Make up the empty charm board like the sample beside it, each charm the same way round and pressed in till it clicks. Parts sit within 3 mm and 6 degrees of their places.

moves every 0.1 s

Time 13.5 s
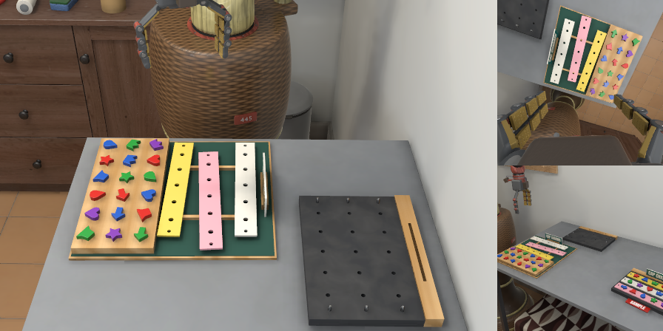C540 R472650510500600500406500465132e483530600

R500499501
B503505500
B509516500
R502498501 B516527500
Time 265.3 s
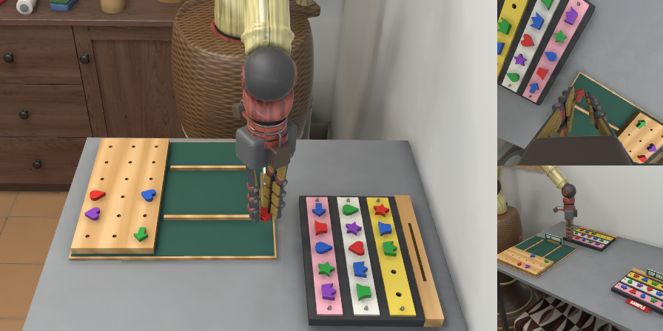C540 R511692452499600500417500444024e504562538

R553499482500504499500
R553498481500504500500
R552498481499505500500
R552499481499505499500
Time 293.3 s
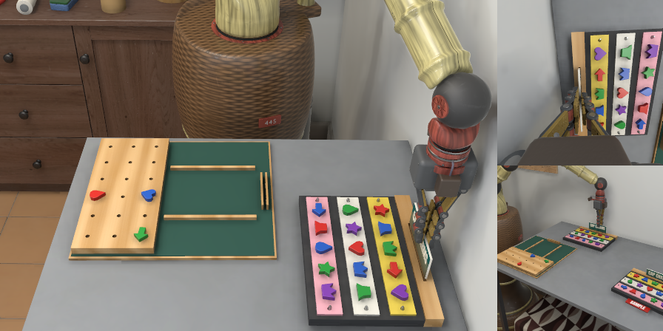C540 R579696441500600500400500501003e538582528

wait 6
R498498501
hold
hold
R498498501
hold
hold
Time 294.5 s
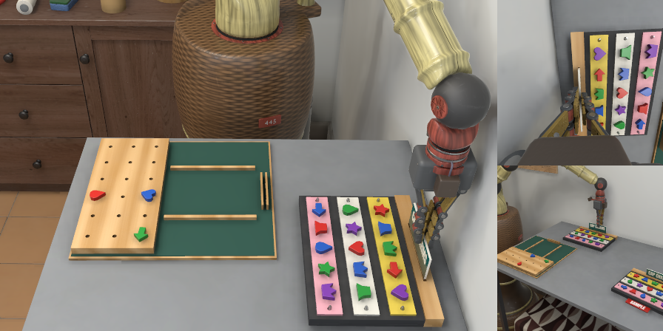C540 R578696441500600500400500501003e538582528

R499500501
R499502501
R498504501500499499500
R498504500
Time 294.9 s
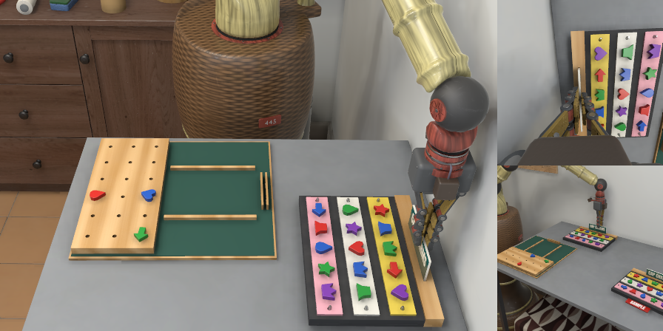C540 R578698441500600500400500500003e538583528

R498504500
R499504501
R499504501
R499504501
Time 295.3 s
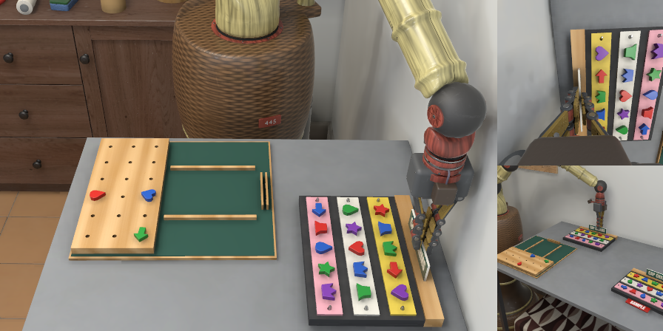C540 R578700441500600500400500500003e538584527

R499502501
hold
hold
R498500501
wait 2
R498500501500500500538
hold
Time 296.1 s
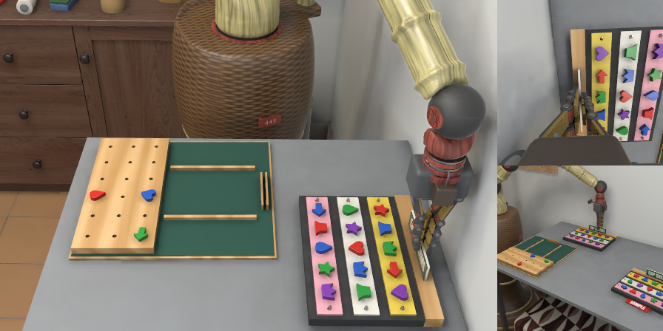C540 R578700441500600500400500500003e539584527

hold
hold
R498500501
hold
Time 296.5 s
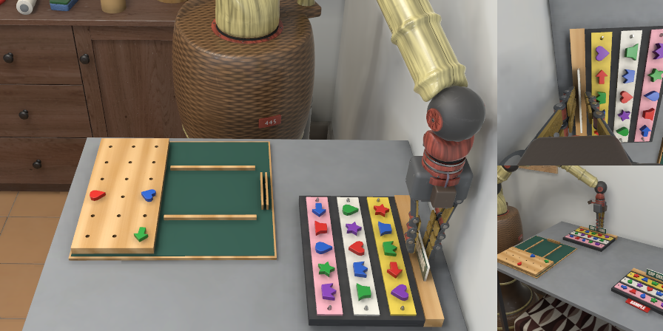C540 R578701441500600500400500500020e539585527

hold
hold
hold
hold
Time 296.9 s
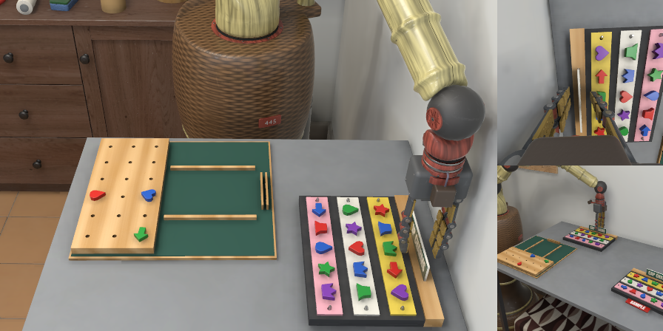C540 R578701441500600500400500500044e538584527

R499492501
R499482501
R498469502
R497459503
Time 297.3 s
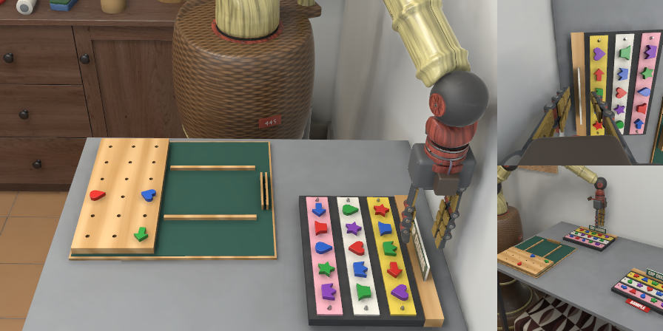C540 R578693441500600500400500500044e538581528

R496454507
R493455513
R492460517
R492465516
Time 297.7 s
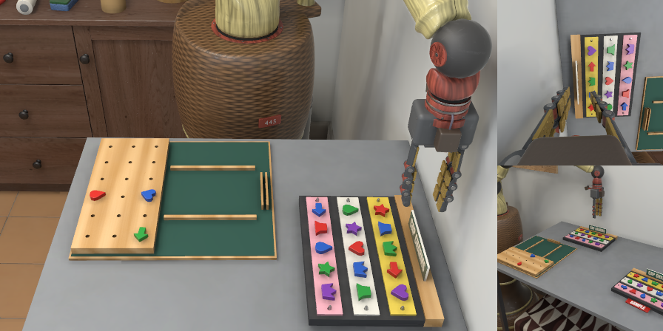C540 R576675447501600500400501500044e535570535

R493473514
R494480510
R496487506
R497494503
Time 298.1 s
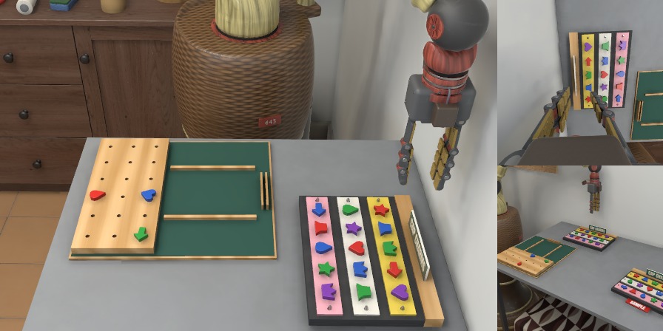C540 R574668450500600500400500500044e532564540

hold
hold
hold
hold
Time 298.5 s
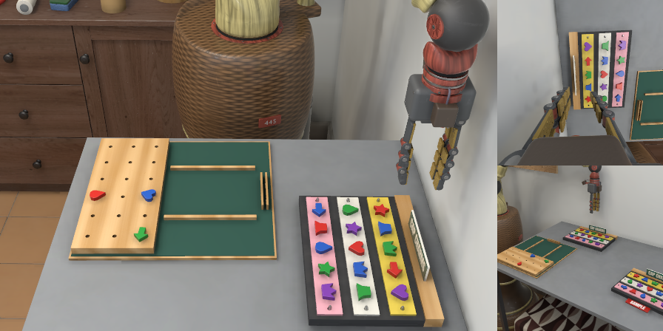C540 R574668450500600500400500500044e532564540

hold
hold
hold
hold
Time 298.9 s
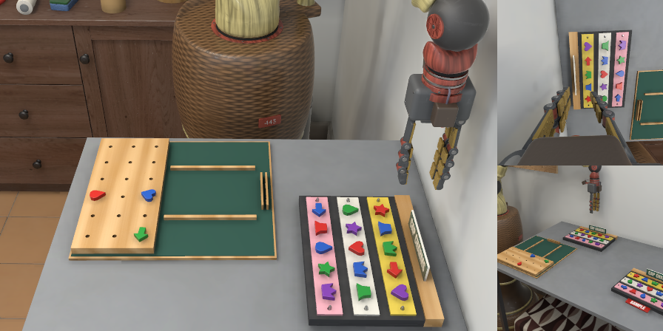C540 R574668450500600500400500500044e532564540

done
